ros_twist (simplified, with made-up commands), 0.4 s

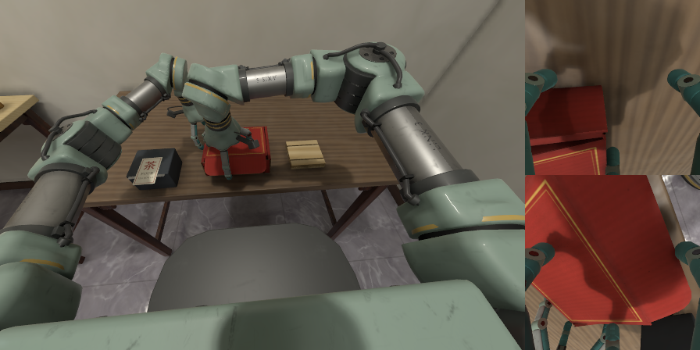R 496 62 94, 27 -1 -96, -46 88 -14, 132, tips 0 -73 147, 66 39 146, -63 37 147. L 662 142 42, 13 -19 -97, 88 48 2, 124, tips 0 70 147, 61 -35 147, -60 -35 146. Base. Camera 101 -5 492, 60 -5 -80, -9 -100 0

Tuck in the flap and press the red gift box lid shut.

right_twist: {linear: {x: 0.048, y: -0.002, z: 0.030}, angular: {x: -0.01, y: -0.10, z: -0.01}}
right_gripper: {position: 0.120}
right_thumb: {thumb_x: 0.000, thumb_y: 0.000, thumb_z: 0.000}
right_index: {index_x: -0.004, index_y: -0.006, index_z: 0.000}
right_middle: {middle_x: 0.000, middle_y: 0.000, middle_z: 0.000}
left_twist: {linear: {x: 0.000, y: 0.000, z: 0.000}, angular: {x: 0.00, y: 0.00, z: 0.00}}
left_gripper: {position: 0.124}
left_thumb: {thumb_x: 0.000, thumb_y: 0.000, thumb_z: 0.000}
left_index: {index_x: 0.000, index_y: 0.000, index_z: 0.000}
left_middle: {middle_x: 0.000, middle_y: 0.000, middle_z: 0.000}
cmd_vel: {linear: {x: 0.000, y: 0.000}, angular: {z: 0.000}}
